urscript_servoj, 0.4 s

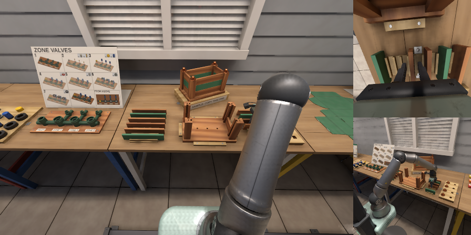R joints 21 38 -14 88 11 56 52, 538 -293 862, 0 0 -100, 100 0 0, 30. Torso joints 432. Base. Camera 14 151 1446, 71 1 -71, 1 -100 0
servoj([0.3628, 0.6654, -0.2507, 1.5281, 0.1915, 0.9702, 0.9029])
rq_move(186)
set_torso([0.432])
set_base([0.000, 0.000, 0.0000])

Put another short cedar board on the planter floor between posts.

servoj([0.3624, 0.6639, -0.2511, 1.5275, 0.1911, 0.9723, 0.9034])
rq_move(255)
